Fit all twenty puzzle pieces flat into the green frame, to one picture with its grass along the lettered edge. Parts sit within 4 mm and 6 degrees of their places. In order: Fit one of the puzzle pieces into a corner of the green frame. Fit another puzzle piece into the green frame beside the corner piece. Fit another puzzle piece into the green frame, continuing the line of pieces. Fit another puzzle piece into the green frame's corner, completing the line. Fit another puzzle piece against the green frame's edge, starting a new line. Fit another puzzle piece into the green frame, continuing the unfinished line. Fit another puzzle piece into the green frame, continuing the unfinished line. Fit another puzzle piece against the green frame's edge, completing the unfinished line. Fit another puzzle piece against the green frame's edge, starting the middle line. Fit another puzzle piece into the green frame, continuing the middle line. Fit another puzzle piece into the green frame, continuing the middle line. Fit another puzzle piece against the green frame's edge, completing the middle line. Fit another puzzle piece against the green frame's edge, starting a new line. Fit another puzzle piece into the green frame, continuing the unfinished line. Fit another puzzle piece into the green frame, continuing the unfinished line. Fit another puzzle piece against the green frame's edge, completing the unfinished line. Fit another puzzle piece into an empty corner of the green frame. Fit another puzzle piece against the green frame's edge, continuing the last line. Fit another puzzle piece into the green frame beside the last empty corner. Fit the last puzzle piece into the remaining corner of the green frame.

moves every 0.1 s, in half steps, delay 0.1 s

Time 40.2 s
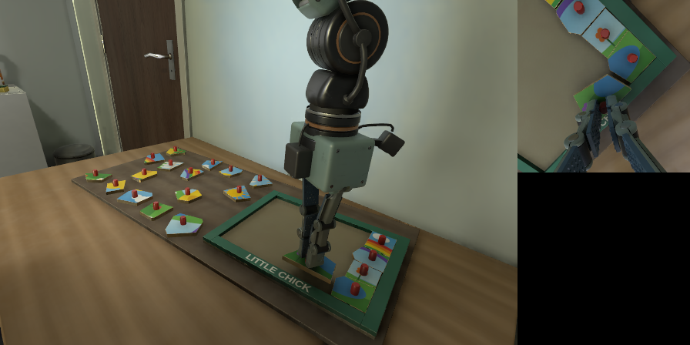C524 R526568329499600501536501407011e475428319

hold
R500500500
hold
hold
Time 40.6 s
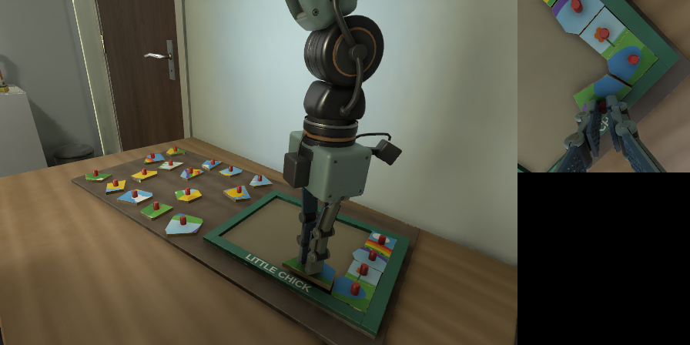C524 R526570329500600500536500407011e476428319

R500502500
R501504502
R501508502
R500510500
R500512497
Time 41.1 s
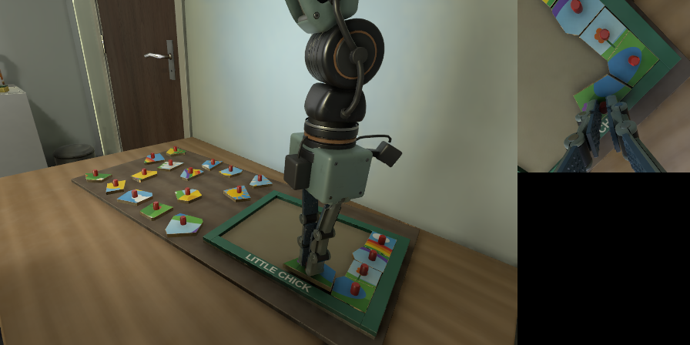C524 R527571329500600500536500407011e476429320

R499512496
R500508497
hold
hold
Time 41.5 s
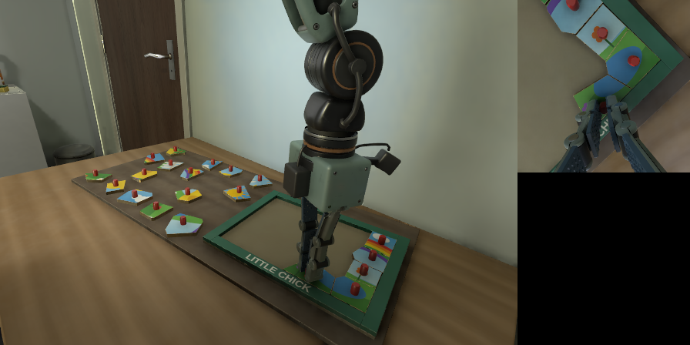C524 R527573329500600501536501407011e477430319

R500500500500498500517
hold
hold
hold
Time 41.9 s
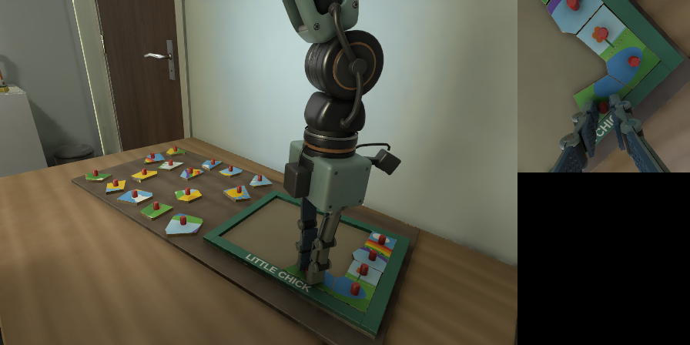C524 R527573329500600500537501407028e477430319

hold
hold
R500490500
R500472500500502500500
R490466507500508500500
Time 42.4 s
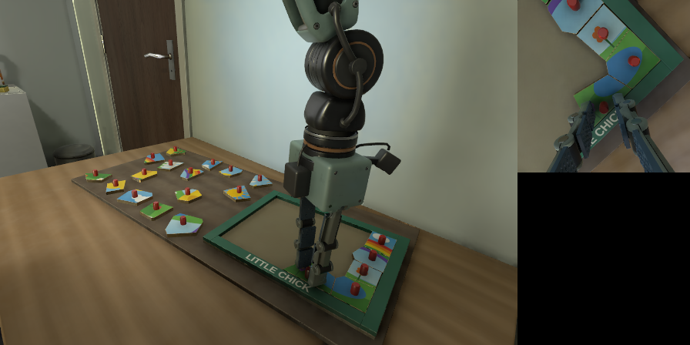C524 R527572329500600501537501407028e477430319

R471480518501516502500
R442492536500532500500
R411494554500548500500
R392494565500558500500
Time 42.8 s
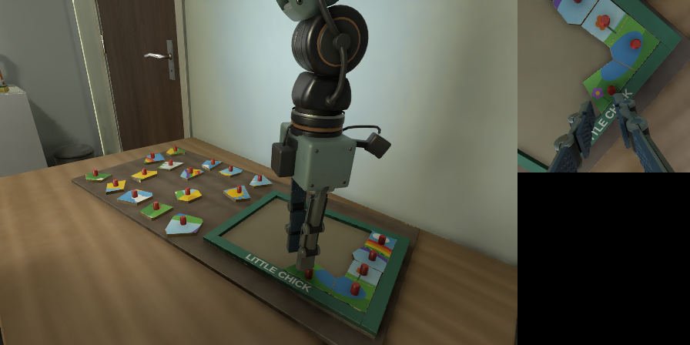C524 R520567333500600501524501403028e471425322

R388496567498562501500
R390498566500562503500
R387502569500564503500e422486566
R388504567500562500500e418492564
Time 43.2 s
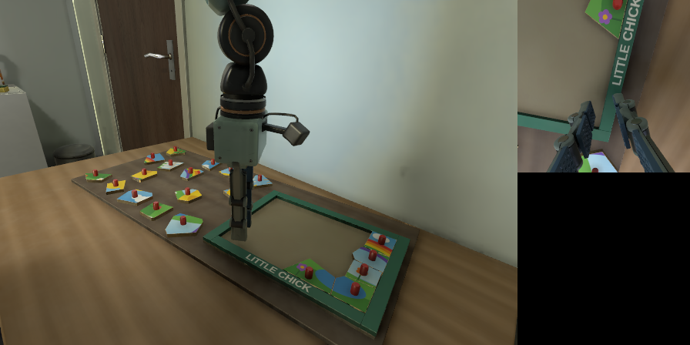C524 R496566347500600501479501402028e456418335

R396506564500558500500e422496556
R411510554500550503500
R441518535500532503500
R467518519501518502500
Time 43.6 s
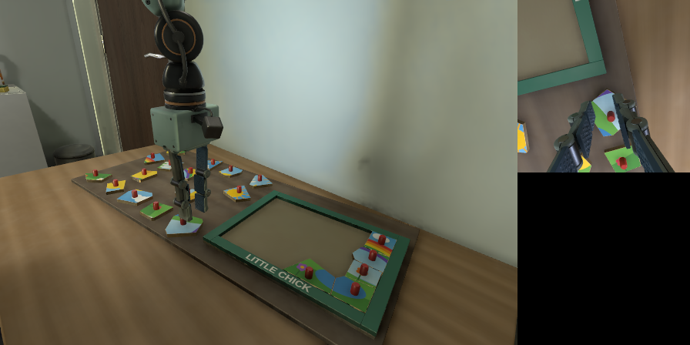C524 R472568361500600500438500422028e438418349

R487508507
R497500502
R500500500500500500500
hold
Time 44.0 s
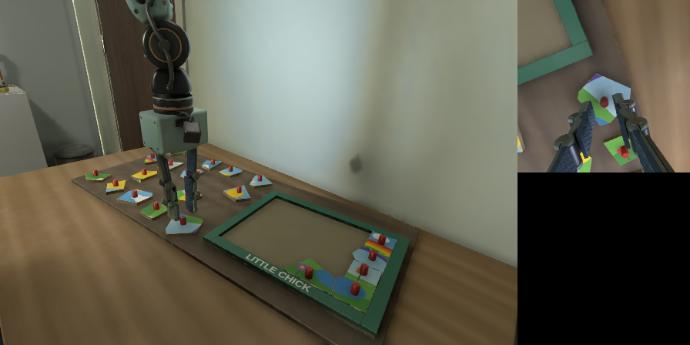C524 R469570363500600500434500425028e438419350

R500500500
R500506500
R500516500
R503520500
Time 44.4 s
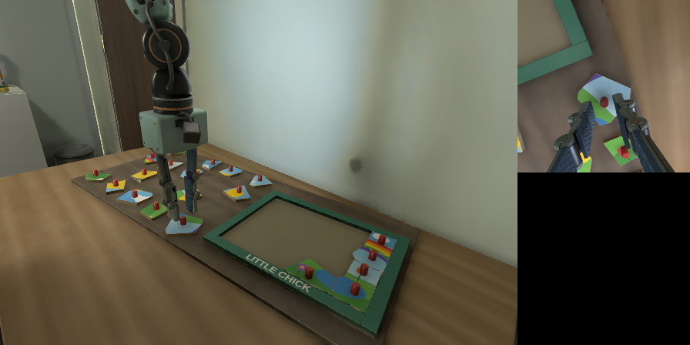C524 R469570363500600500434500425028e438419350

R503516500
R500510500
R500506500
R500502500500500500472
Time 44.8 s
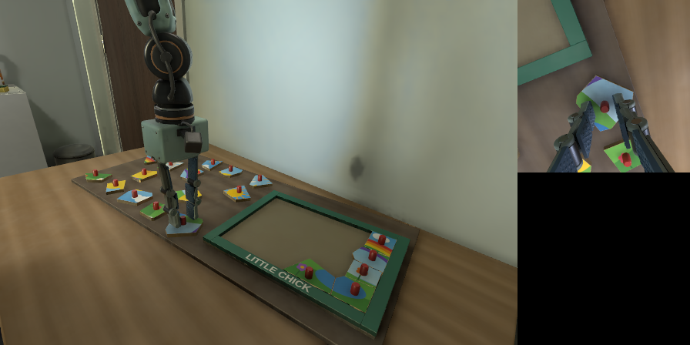C524 R470574363500600500434500425028e441421351

hold
R500500500
hold
hold
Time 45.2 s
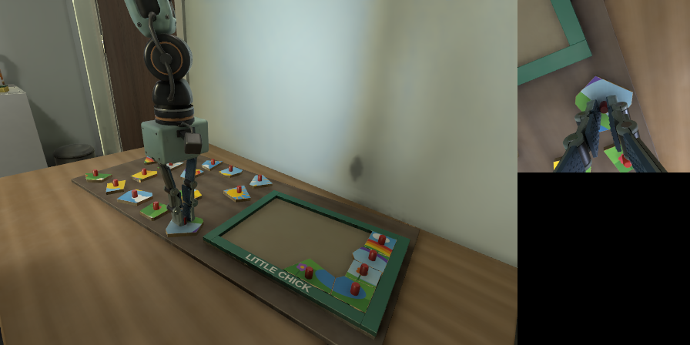C524 R470574363500600500434500425011e441422352

hold
R500488500
R500466500
R506452498500492500500
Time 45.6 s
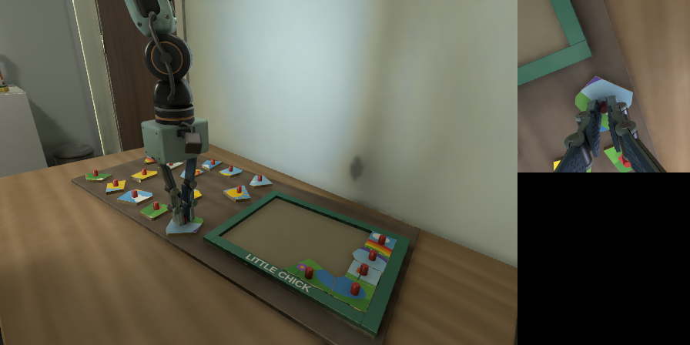C524 R470572363500600500434500425011e438419350

R517456493500480500500
R537470486500460500500
R558486481500440500500
R571494476498424501500
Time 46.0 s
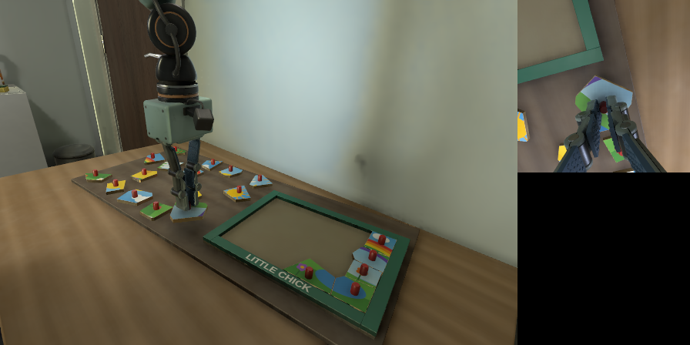C524 R475564361500600501452500412011e441415345

R573496475500422500500
R573496475502422499500
R573496475502420499500
R575498474500420500500
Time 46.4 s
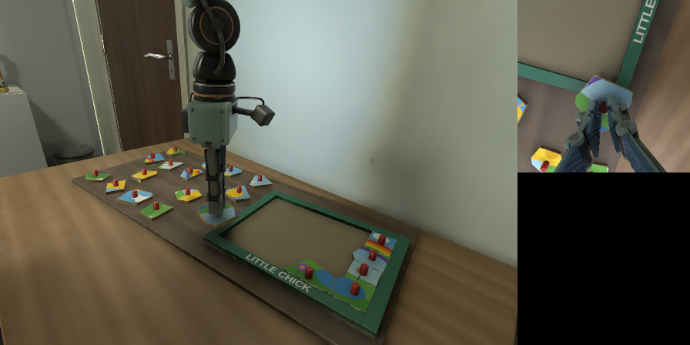C524 R489563356499600501501501400011e450416339

R573498475499422498500
R571500476500422497500
R570500474502422499500
R573502475502422499500
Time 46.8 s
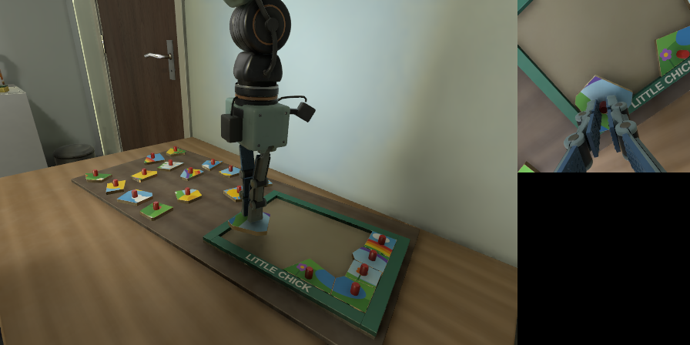C524 R505563351499600500558501418011e462419330

R575502474502420499500
R573504475500420497500
R571504476500422497500
R570504477500424497500
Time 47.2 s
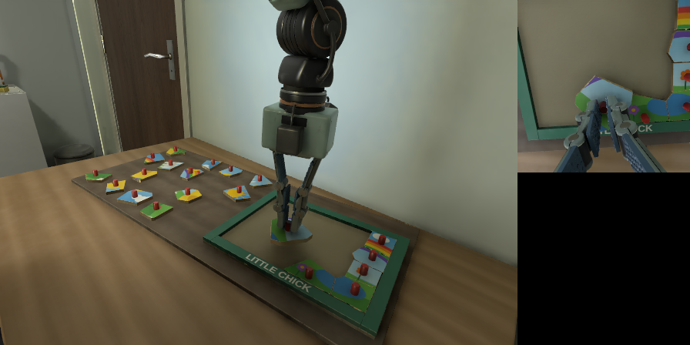C524 R521564345499600501594501465011e473425319

R567504477500426497500
R557506479502438499500
R540512487500458500500
R523520494499476498500
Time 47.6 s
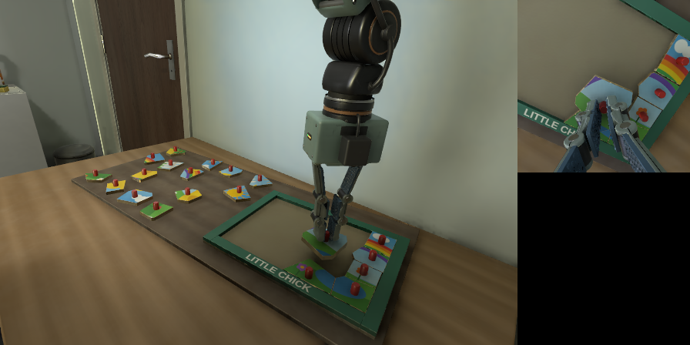C524 R537565340499600502598500521011e482433309

R509526499
R502522499
R500510500
hold
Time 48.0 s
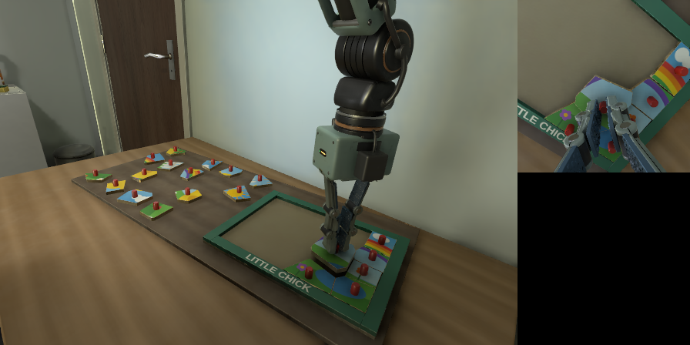C524 R539569340500600501596500528011e484436310

hold
hold
R500502503
R500504503500498500500
R500508503
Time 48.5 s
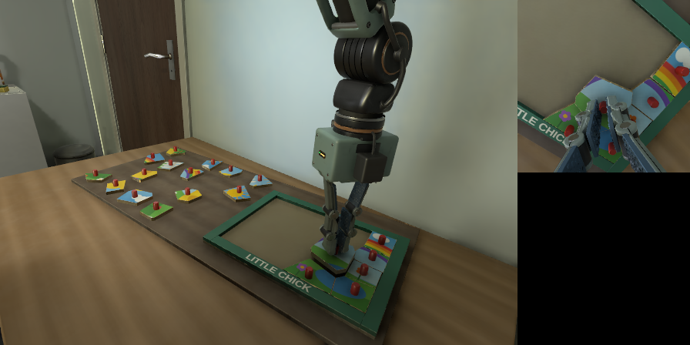C524 R538570340500600501596500528011e484437310

R500512500
R500514497
R501512494
hold
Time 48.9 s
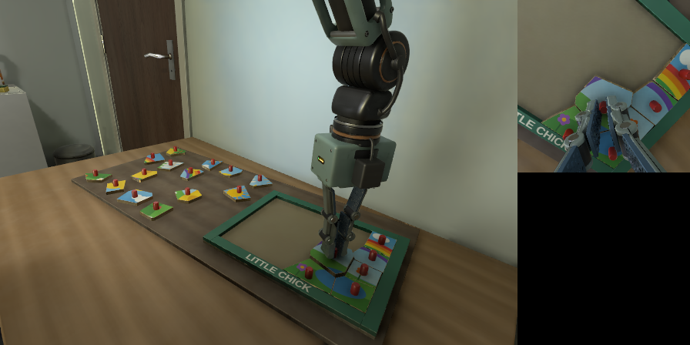C524 R538572340500600501596500529011e485438310

hold
R499502498
hold
R499502498500500503517
hold
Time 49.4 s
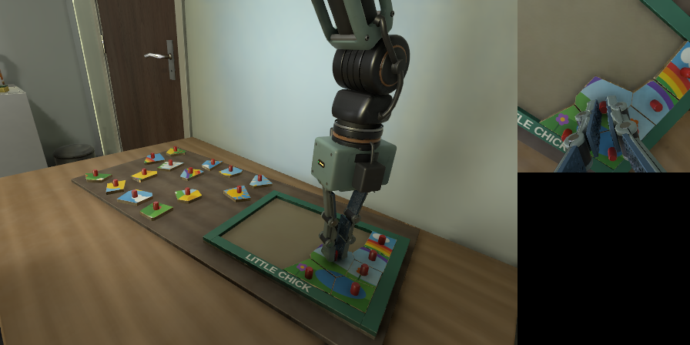C524 R538573339500600501596499529011e485438310

R500500500500500500500
hold
R501496502
R501480502
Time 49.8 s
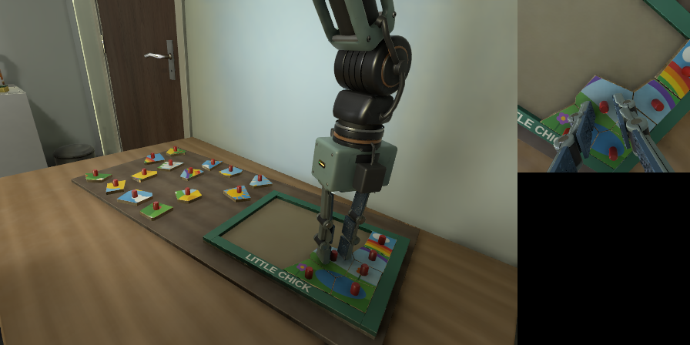C524 R538573339499600501596500529028e485438310

R499464506502502499500
R487472517502508499500
R470488534500518500500
R447496560500534500500
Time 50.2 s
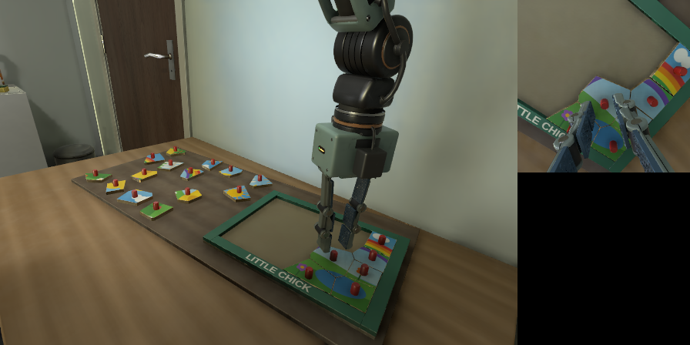C524 R537568341500600502597500526028e483435310

R428496581500548500500
R418496588498552501500
R415496590498554501500
R418496588500554500500
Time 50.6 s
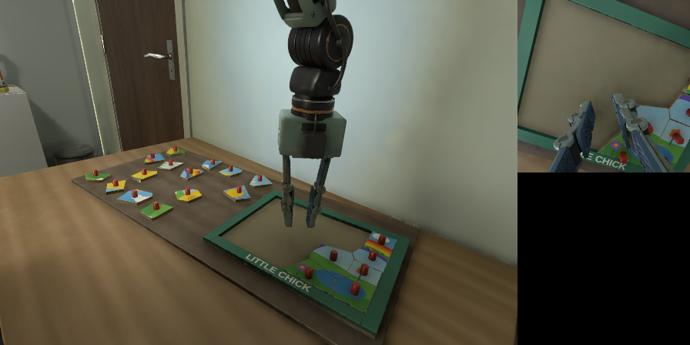C524 R523567356500600501600500494028e475430323

R415498590501554502500
R416498592501554502500
R417498591500554500500e432498573
R418500588500554500500e431502572
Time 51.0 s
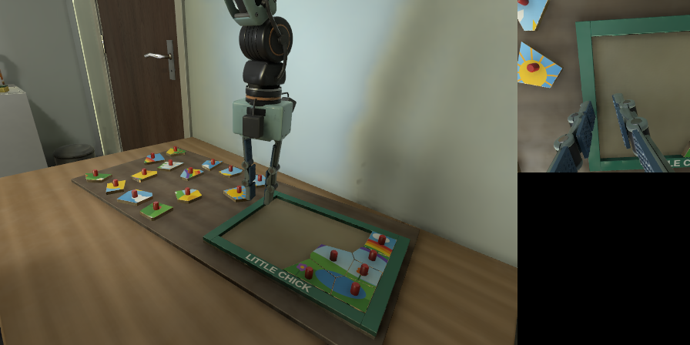C524 R502566378500600501587500451028e459427343

R415500590501554502500e430506567
R416502589501554502500e431512562
R415504590501554502500
R418502588500552500500
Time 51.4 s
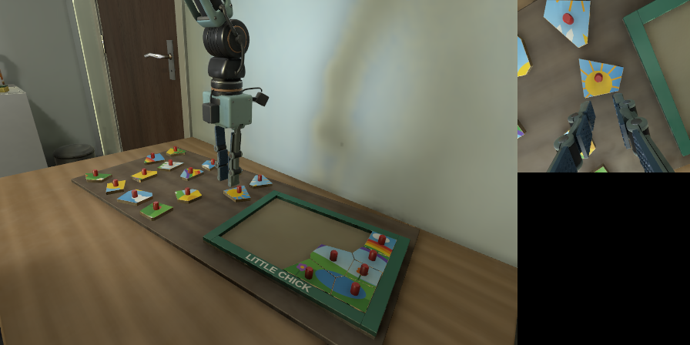C524 R484566397500600501561501420028e444429356

R417504591498552501500
R420504587501552502500
R427506579501548502500
R444510559501536502500
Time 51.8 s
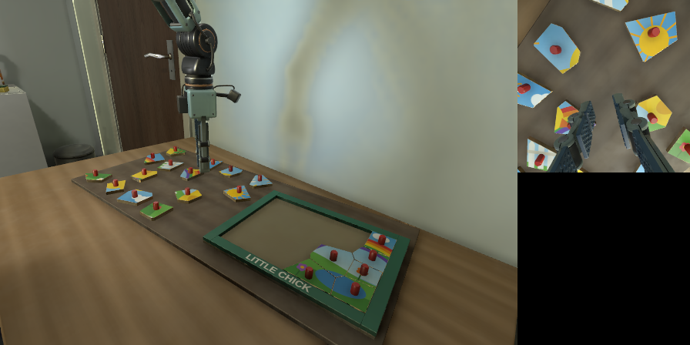C524 R466567416500600500525500403028e429435367

R465516537500522500500
R484512516
hold
hold
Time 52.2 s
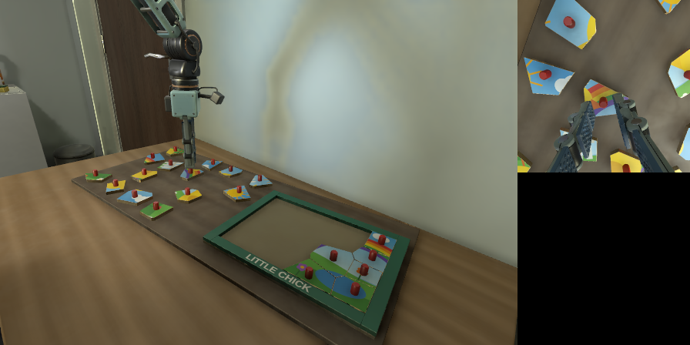C524 R459570423500600500512500401028e425439370

hold
R500512500
R501522502
R501522502500502500500
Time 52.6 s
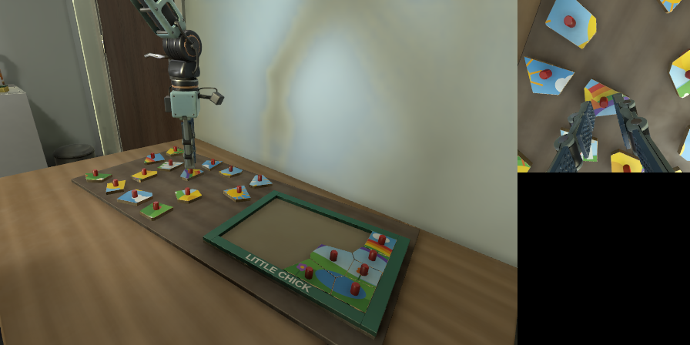C524 R459570423500600500512500401028e425439370

R500514500
R500508500
R500504500500500500472
hold
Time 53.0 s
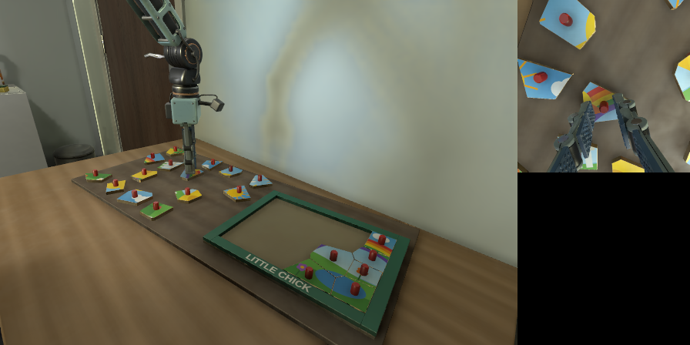C524 R460574423500600500511500401028e426441371

hold
hold
hold
hold
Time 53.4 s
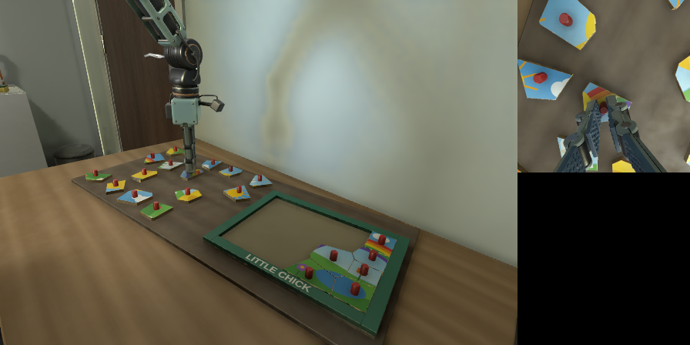C524 R460574423500600500511500401011e426442371

R500498500
R500478500
R502456496501498502500
R516452484500492500500
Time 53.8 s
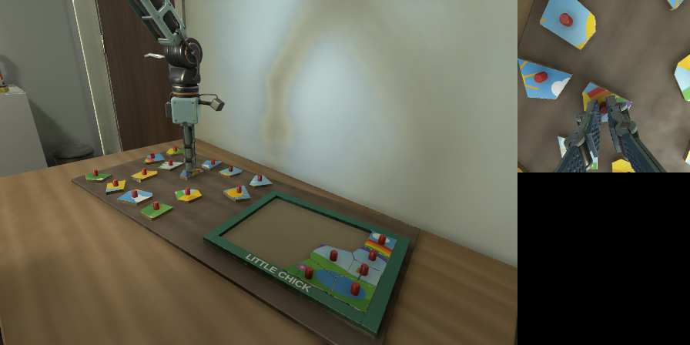C524 R460572423500600500511500401011e426440371

R538462468500484500500
R568478444500474500500
R591488425500464500500
R602496415498460501500
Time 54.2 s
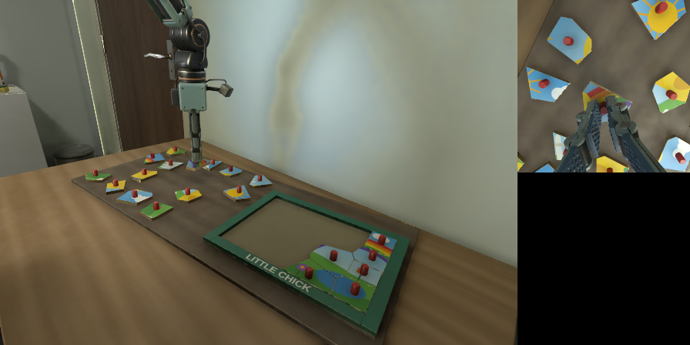C524 R470564414500600501526501404011e435431362

R600496414498460501500
R600498414500460500500
R600498414499460498500
R603498414499460498500
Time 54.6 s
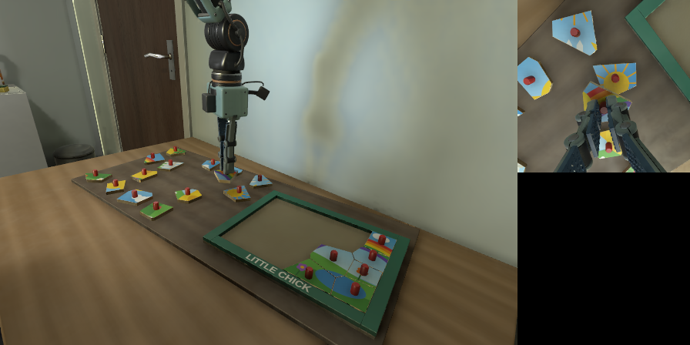C524 R490563398499600501551501414011e447429354

R600500416500460500500
R600502414500460500500
R599502415502460499500
R602502415500460497500
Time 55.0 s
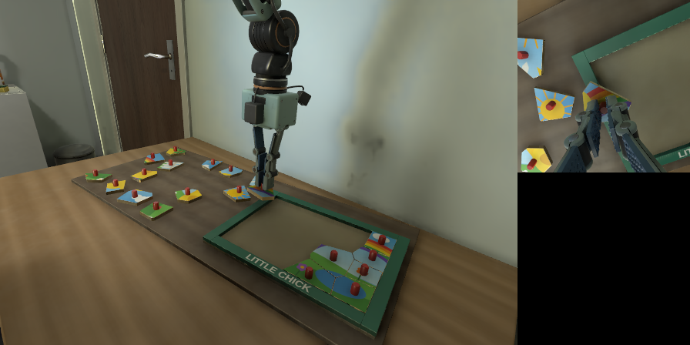C524 R515563377499600501577501436011e467431339

R600504416499460498500
R597506419499460498500
R590506423500464497500
R565510444502474499500
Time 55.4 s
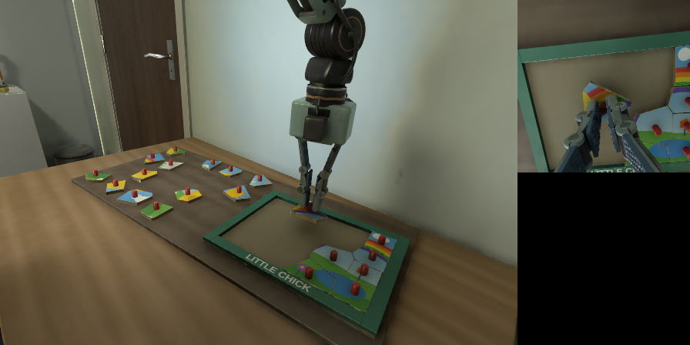C524 R534564361499600501591501459011e476436329

R542514465500484500500
R520522483499492498500
R507526495
R500518500
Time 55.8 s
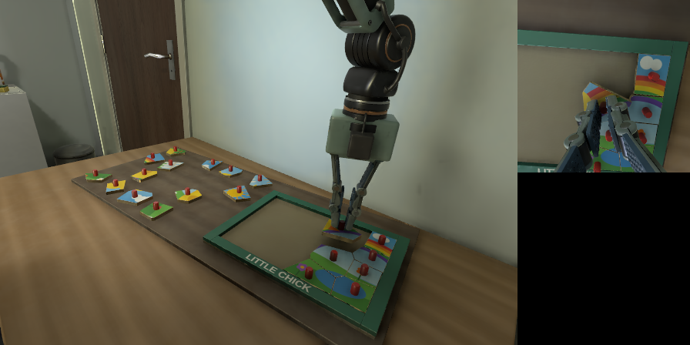C524 R545567352499600501596501472011e483441323

R498506501
R498500501
hold
hold
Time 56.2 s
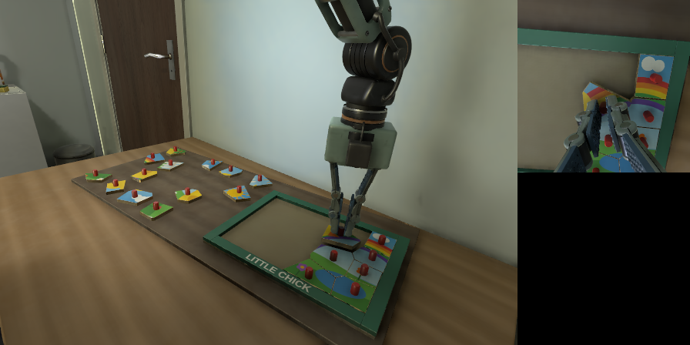C524 R544570352500600501596500472011e483443323

R500502503
R500504503
R500510503
R500512500
R499514498
